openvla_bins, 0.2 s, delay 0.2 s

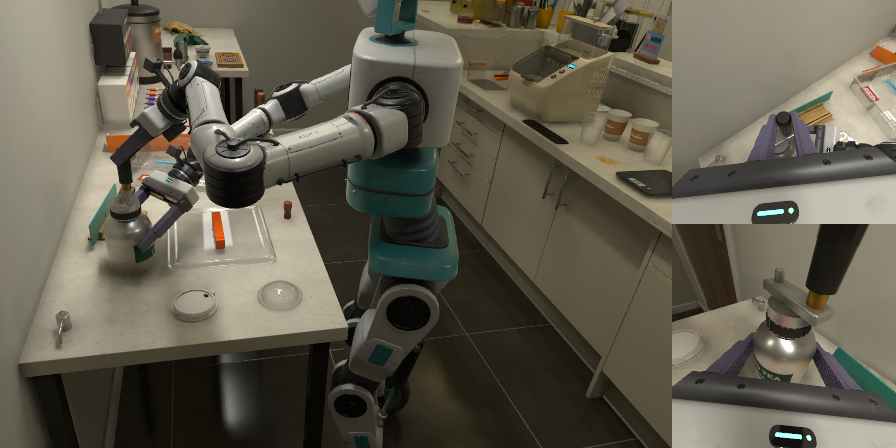R -457 26 1183, -54 73 -42, -82 -34 47, 99. L -443 -143 1124, -74 47 48, 26 -47 84, 26. Base. Camera 1521, 7 -86 -50

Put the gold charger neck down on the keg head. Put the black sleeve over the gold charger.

128 128 128 128 128 128 178 127 131 128 128 128 128 43 128 128 128
